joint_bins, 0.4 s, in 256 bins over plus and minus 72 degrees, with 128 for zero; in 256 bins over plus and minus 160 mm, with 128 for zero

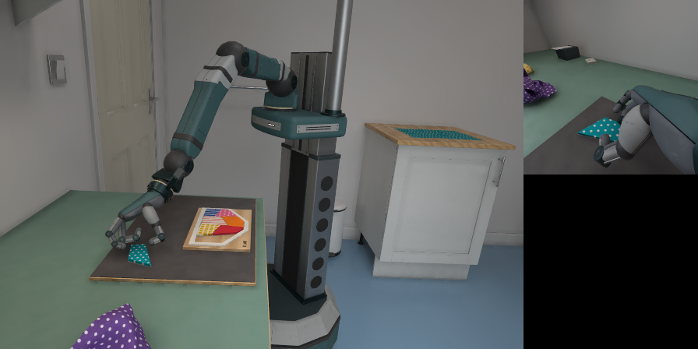R joints -32 73 72 -15 57, 675 427 30, 8 65 -76, 98 -18 -5, 30, tips 16 16 107, 16 79 107, 6 43 74. Torso joints 702. Base. Camera 788 1168 434, -47 -83 -29, -88 48 5

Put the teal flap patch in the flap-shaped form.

128 130 127 127 128 80 128 128 128 128 128 128 128 128 128 128 128 128 128
